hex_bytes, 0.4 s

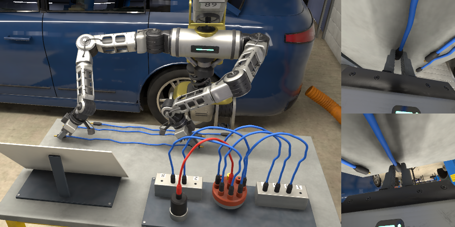R -487 943 1189, -66 75 7, -11 0 -99, 15. L 103 943 1118, 53 84 -9, 17 0 99, 15. Base. Camera 970, 0 57 82, 100 0 0

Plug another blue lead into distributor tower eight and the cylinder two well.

7EA880535945A139B3FFF5EB7936BC711A0E63DFF3800800800
